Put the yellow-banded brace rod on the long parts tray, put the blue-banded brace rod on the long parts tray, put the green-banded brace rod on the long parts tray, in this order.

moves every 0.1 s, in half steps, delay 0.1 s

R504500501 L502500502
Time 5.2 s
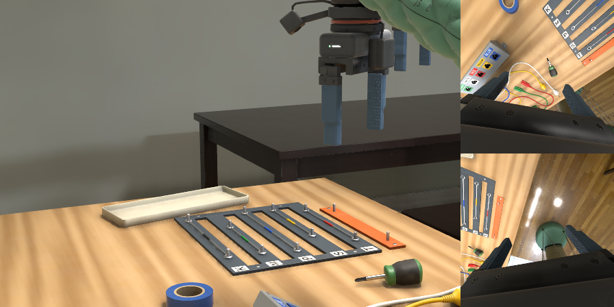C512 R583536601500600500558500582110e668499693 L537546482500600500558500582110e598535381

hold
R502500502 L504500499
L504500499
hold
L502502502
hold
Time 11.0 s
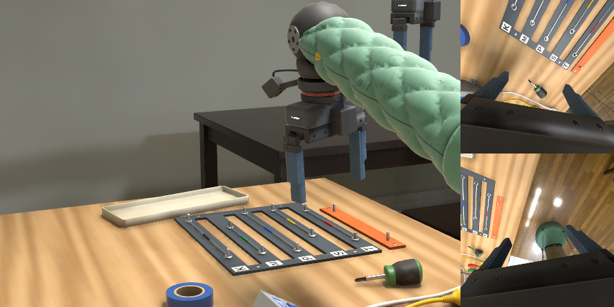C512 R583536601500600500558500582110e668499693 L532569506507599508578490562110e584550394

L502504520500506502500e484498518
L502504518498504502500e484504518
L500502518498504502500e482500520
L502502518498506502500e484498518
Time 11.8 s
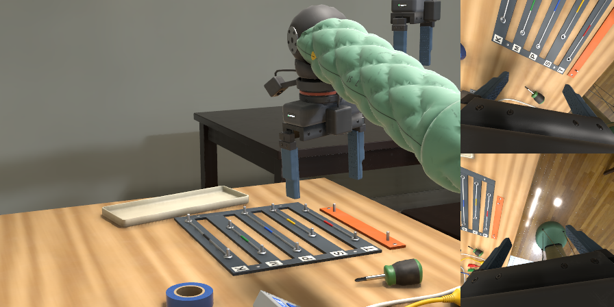C512 R583536601500600500558500582110e668499693 L532570513505600506582492556110e579548398

L501500514498504500500e487494513
L501500514498506502500e487496515
L501500512e487494515
L503498512498504502500e487492515
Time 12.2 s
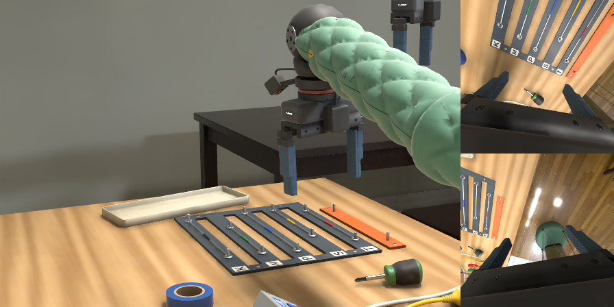C512 R583536601500600500558500582110e668498693 L531570516504600505584494553110e577545401

L502498510498504502500e489490513
L503500512498504502500e490494510
L500500510498504502500e490494510
L502500510e492494508
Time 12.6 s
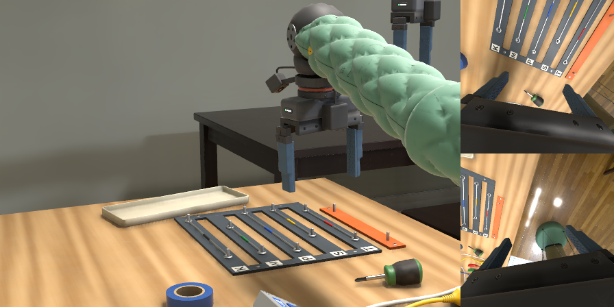C512 R583536601500600500558500582110e668499693 L531570518503600504586496551110e575543402

L502498508498502502500e490494512
L502498508498502502500e490494512
L502498508498504502500e490494512
L501498506e490492512
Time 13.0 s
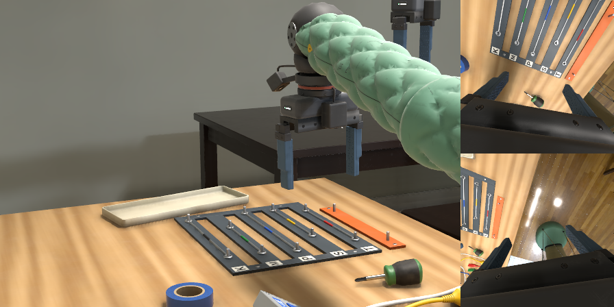C512 R583536601500600500558500582110e668498693 L531570520502600502587497549110e574542404

L501498506498502500500e493492506
L501498506498502502500e492494510
L501498506e493496508
L501498506498502502500e492494510
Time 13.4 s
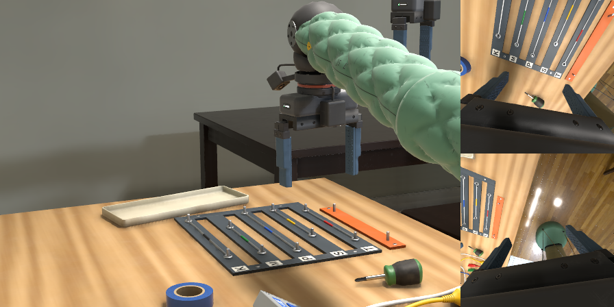C512 R583536601500600500558500582110e668498693 L531570521501600501588498548110e573540405

L501498504e493494508
Le495494505
L502500502500502500500
L503498503
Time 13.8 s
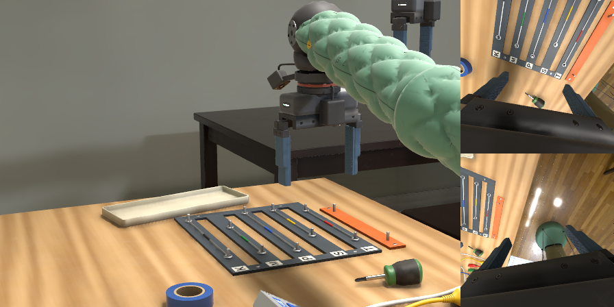C512 R583537601500600500558500582110e668499693 L530569521501600501588499547110e573539405

L503498503
L503500503498500502500
L502500502e497494503
hold
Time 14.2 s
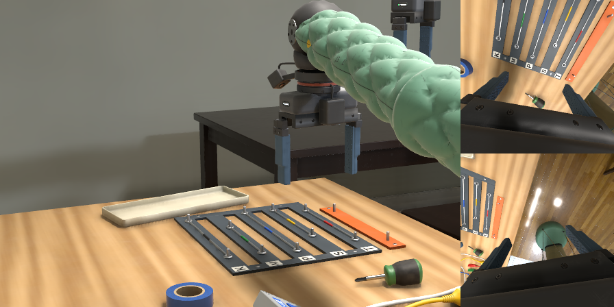C512 R583536601500600500558500582110e668499693 L530569522500600500588500547110e572538406

hold
L502500502
hold
L502500502500502500500
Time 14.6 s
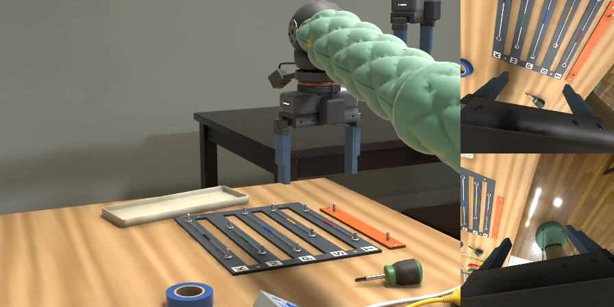C512 R583536601500600500558500582110e668499693 L530569522500600500588500547110e572538406

hold
L502500500500500500460
L500504518500500500460
L496514546500504500460
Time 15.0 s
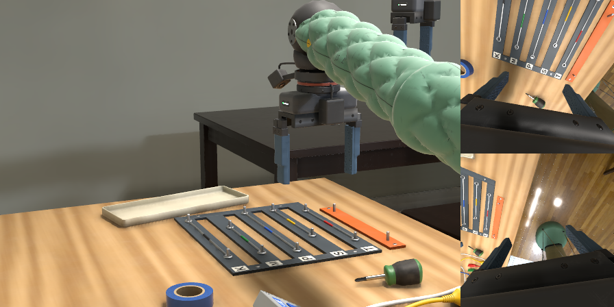C512 R583536601500600500558500582110e668499693 L530569523500600500589500546107e571538407

L492524574500506500460
L487532589500508500460
L487538599500508500460
L488544601500508502477
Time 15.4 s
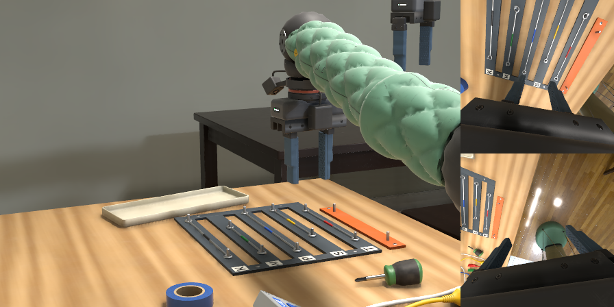C512 R583537601500600500558500582110e667499693 L527576540501600500591499542028e562542421

L489548597500508502500
L489548580500508502500
L494548565500506500500
L496544548500504500500e482516547
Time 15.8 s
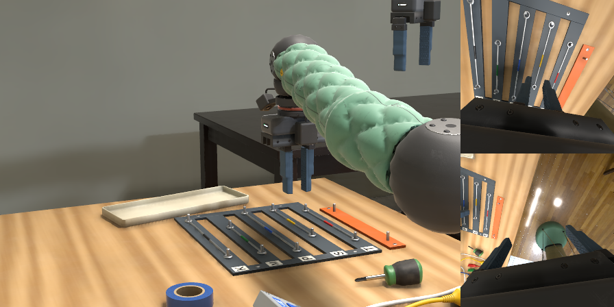C512 R583536601500600500558500582110e667499693 L524586557500600500593500537024e554548436

L497540531
L498538521500502502500
L500526508
L503512503
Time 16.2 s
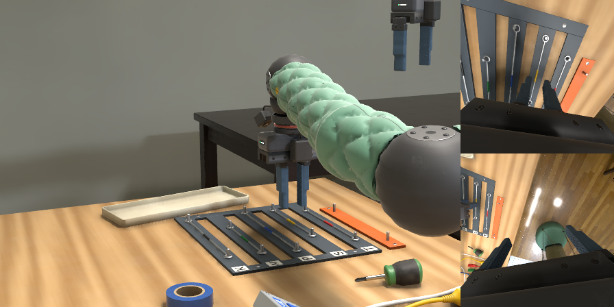C512 R583537601500600500558500582110e668499693 L524593562500600500593500536024e553550440

hold
hold
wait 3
L504500499
hold
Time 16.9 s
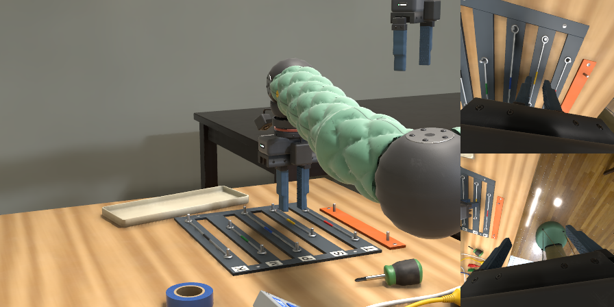C512 R583536601500600500558500582110e668499693 L524593562500600500593500536024e553550440

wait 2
L502502500
L502506500
L502510500
L500512500
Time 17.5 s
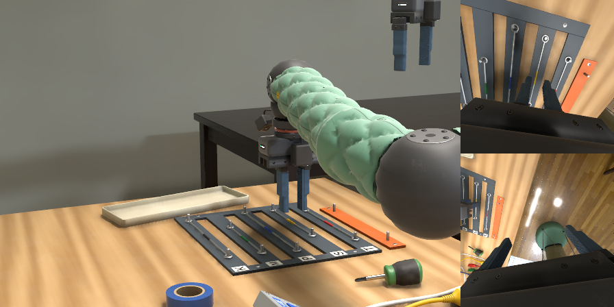C512 R583536601500600500558500582110e667499693 L524594562500600500593500536024e553551440

L500512500
L500512500
L502512500
L502512500
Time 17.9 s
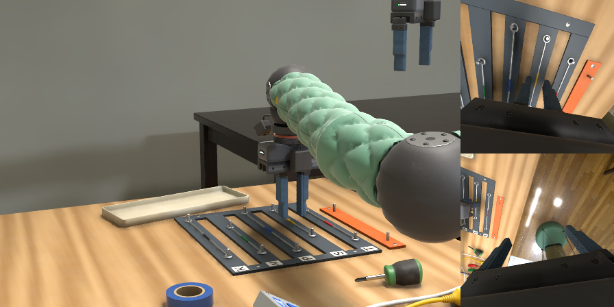C512 R583536601500600500558500582110e667499693 L523597562500600500593500536024e553552440

L502512500
L502512500
L504512501
L504512501
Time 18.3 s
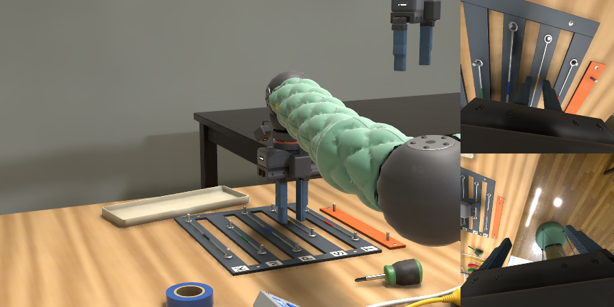C512 R583536601500600500558500582110e667499693 L523599561500600500593500536024e553553440

L502500500
L502500500
hold
hold
hold
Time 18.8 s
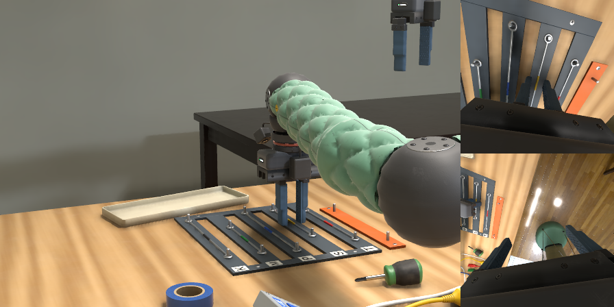C512 R583536601500600500558500582110e667499693 L523599561500600500593500536024e553553440

hold
L504500501500500500476
hold
hold
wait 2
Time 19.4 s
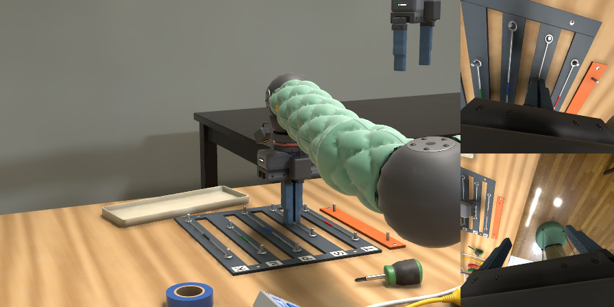C512 R583536601500600500558500582110e667499693 L523599561500600500593500536002e553553440

hold
L504490501
L504478501
L504462501
L499456504500504500500
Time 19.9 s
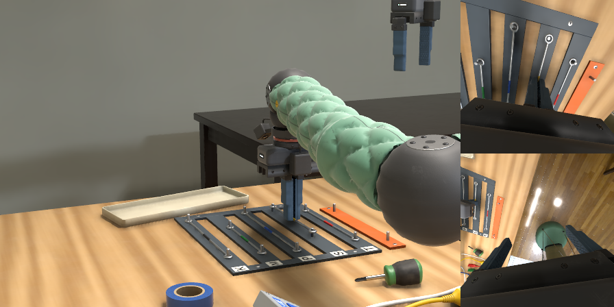C512 R583536601500600500558500582110e668499693 L523596561500600500593500536002e553551440

L479458517500518500500
L454466531500534500500
L434476543500548500500
L426484547500554502500e478494566
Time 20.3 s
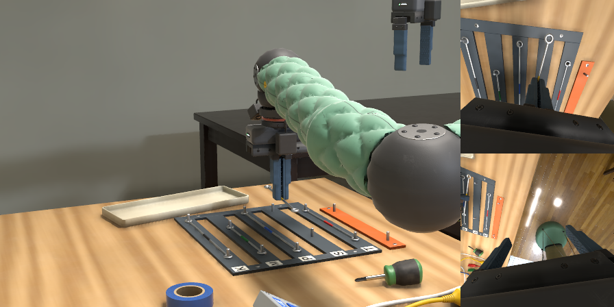C512 R583536601500600500558500582110e667499693 L515588567501600500599499515002e550550447

L421488550500556502500e477490573
L423492548500556502500e480494574
L421496550500558502500e481498580
L421498550500558502500e483496582
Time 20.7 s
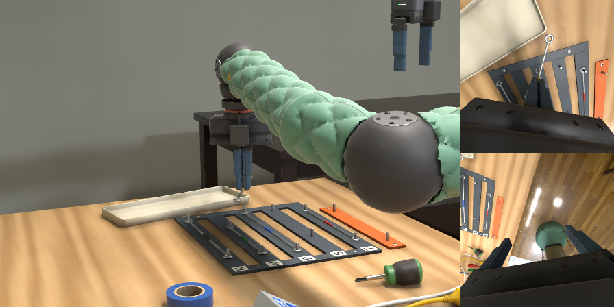C512 R583536601500600500558500582110e667498693 L498587577501600500597499475002e546548462

L421500550500558502500e486494583
L423504548500556502500e487492587
L423506548500556502500e489492590
L425510547501556504500e492494592
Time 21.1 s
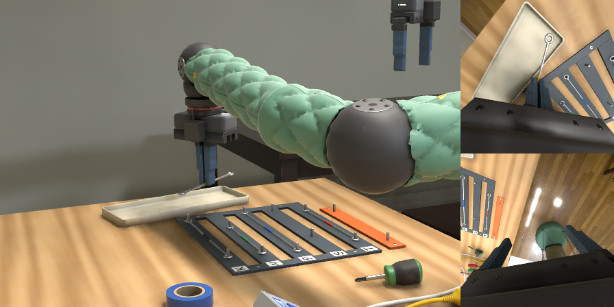C512 R583536601500600500558500582110e667498693 L482587587502600500579499439002e543546478

L434514543501550504500e495496587
L445518537500540502500
L461522525500528502500
L475526516500520502500
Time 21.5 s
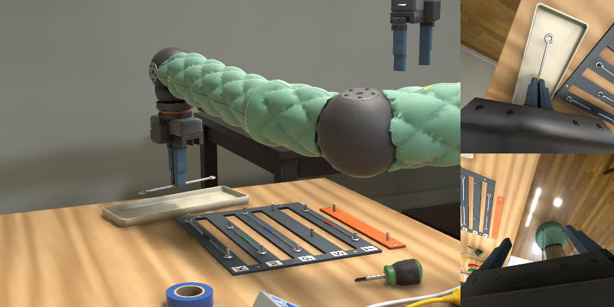C512 R583536601500600500558500582110e667498693 L469591594501600500558499418002e543546492

L489518507500510502500
hold
hold
hold
L502500502
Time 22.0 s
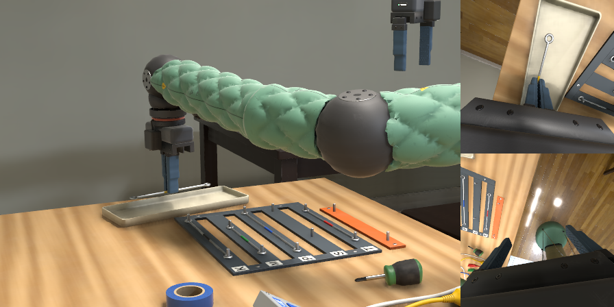C512 R583536601500600500558500582110e667498693 L468593595500600500554500416002e543546494

hold
L502510500500502502500
L502526500
L502534500
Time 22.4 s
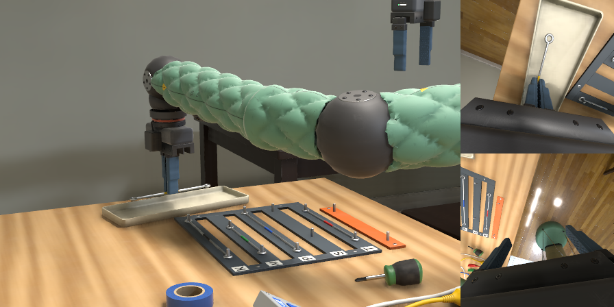C512 R583536601500600500558500582110e667498693 L468595595500600500554500416002e543547494

L502526502
L502514502
hold
L504500499
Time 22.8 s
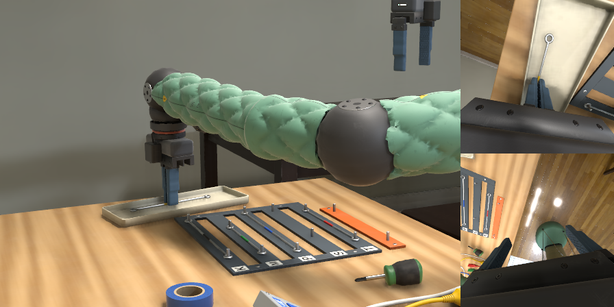C512 R583536601500600500558500582110e667498693 L467600595500600500553500415002e543549494

hold
hold
L502498502500502500515
hold
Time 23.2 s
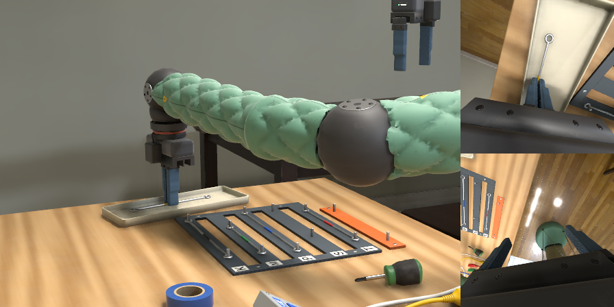C512 R583536601500600500558500582110e667498693 L468600595500600500553500415002e543550494

hold
hold
hold
L504500499
hold
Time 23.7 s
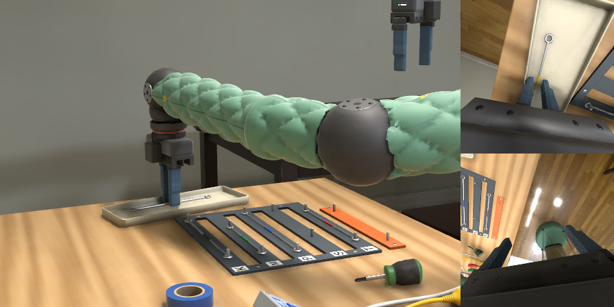C512 R583536601500600500558500582110e667498693 L468599595500600500553500415017e543549494

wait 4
L502498502
hold
hold
hold
L504484501
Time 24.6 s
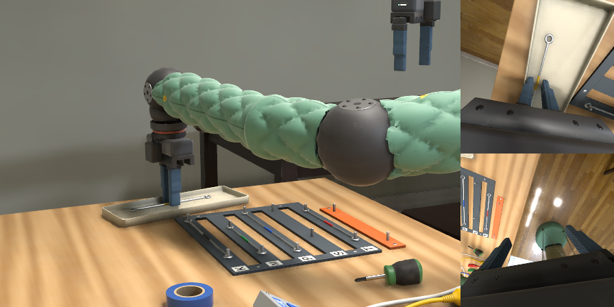C512 R583536601500600500558500582110e667498693 L468599595500600500553500415017e543549494

L507468496500496500500
L522458481500482500500
L539460463500468500500e498486453
L554468447500454500500
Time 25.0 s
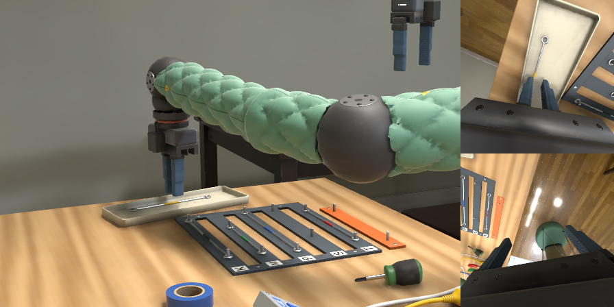C512 R583536601500600500558500582110e667498693 L471592592500600500562500422017e543547487

L564474439500446500500
L570486435500442498500
L569490433500442498500
L570494435500442498500e513506421
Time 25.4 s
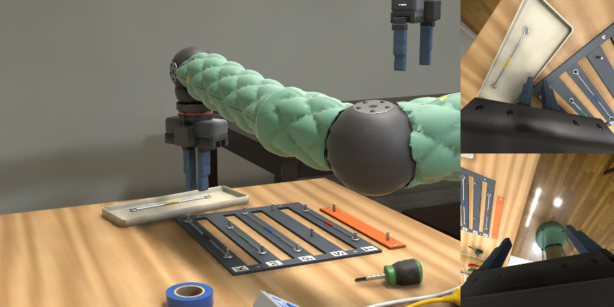C512 R583536601500600500558500582110e668498693 L484589579499600500587501451017e545548469

L570496435500442498500e516504423
L569500433500442498500e518504424
L569502433500440498500
L569506433500440498500
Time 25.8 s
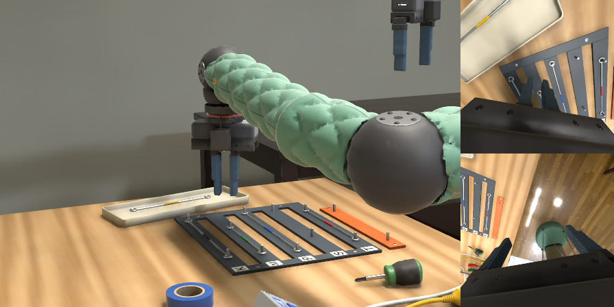C512 R583536601500600500558500582110e667498693 L498588566499600500600501490017e549548451

L568510436500442498500
L561514443500450498500
L553516451500458498500
L538520467500468498500
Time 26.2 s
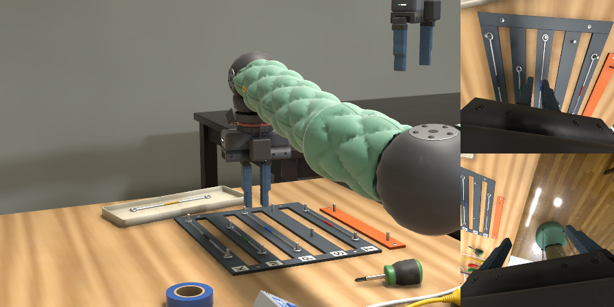C512 R583536601500600500558500582110e668499693 L510590554500600500596500526017e554549437

L525524476500478500500
L516518488500488500500
hold
hold
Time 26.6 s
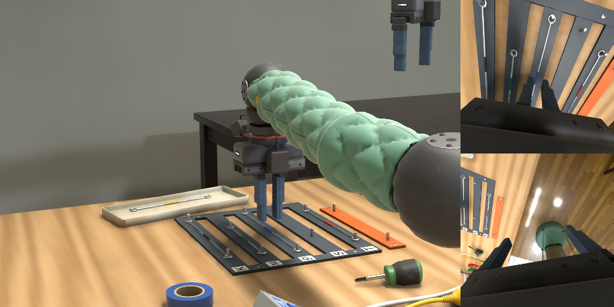C512 R583536601500600500558500582110e668499693 L513594551500600500593500537017e556550433

hold
L505506495
L508512490e502500498
L507520492e502500498
L503520497
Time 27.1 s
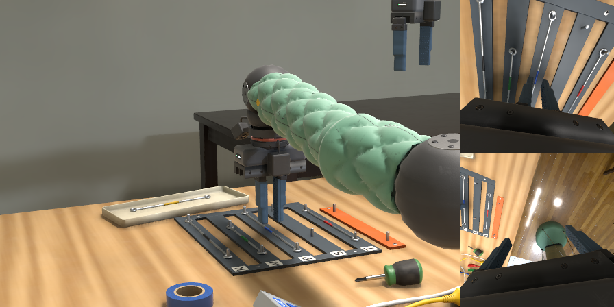C512 R583536601500600500558500582110e668498693 L514596549500600500593500536017e557550431

L504520499
L502514500
L502508502
hold
